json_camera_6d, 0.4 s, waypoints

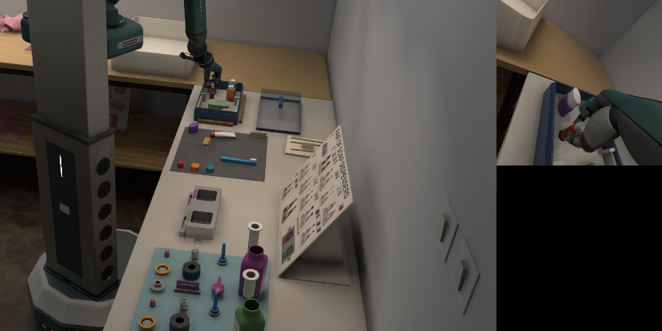R -149 -322 2406, -7 86 50, 64 -34 68, 6, tips 15 32 124, 16 61 125, 7 45 63. Base. Camera 1026, 10 -86 -51
{"arm": {"position": [-0.149, -0.322, 2.406], "rotation": [-0.762, -0.371, 0.530, 0.643, -0.343, 0.685], "gripper": 0.006, "thumb": [0.015, 0.032, 0.124], "index": [0.016, 0.061, 0.125], "middle": [0.007, 0.045, 0.063]}, "base": [0.000, 0.000, 0.000]}

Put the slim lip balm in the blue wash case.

{"arm": {"position": [-0.151, -0.314, 2.411], "rotation": [-0.766, -0.370, 0.527, 0.639, -0.341, 0.689], "gripper": 0.000, "thumb": [0.016, 0.043, 0.121], "index": [0.018, 0.050, 0.122], "middle": [0.007, 0.045, 0.063]}, "base": [0.000, 0.000, 0.000]}
